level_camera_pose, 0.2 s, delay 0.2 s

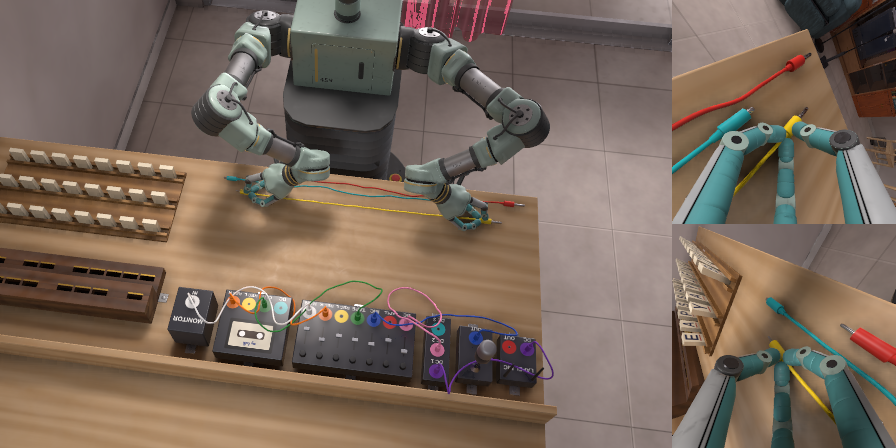R -209 1496 951, -72 68 9, 68 73 -9, 4, tips 0 -14 146, 9 2 144, -7 1 142. L 400 1497 873, 73 68 -8, 68 -73 -7, 8, tips 0 19 147, 8 -1 143, -8 -2 143. Base. Camera 1511, 1 87 50, 100 -1 0
R448874488428568509568573491004t500500500i500500500m500500500 L600874468573568492568427493008t500500500i500500500m500500500 B500500500

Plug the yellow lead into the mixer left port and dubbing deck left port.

R451863484437577508575563481000t500501500i488497493m511499494 L593863465563578493578437501000t500501499i490502495m510502495
